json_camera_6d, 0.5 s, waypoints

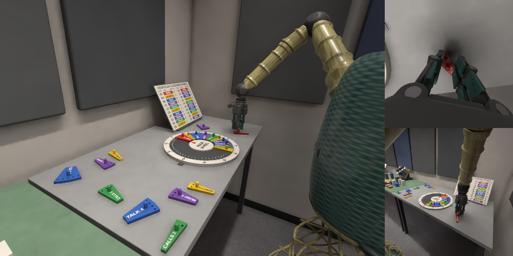R 292 -9 1218, -4 94 33, 82 -16 55, 28. Camera 417, 5 -94 -33
{"arm": {"position": [0.292, -0.009, 1.218], "rotation": [-0.573, -0.292, 0.766, 0.819, -0.159, 0.552], "gripper": 0.028}}

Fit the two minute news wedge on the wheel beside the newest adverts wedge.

{"arm": {"position": [0.292, 0.000, 1.221], "rotation": [-0.574, -0.292, 0.765, 0.818, -0.158, 0.553], "gripper": 0.000}}
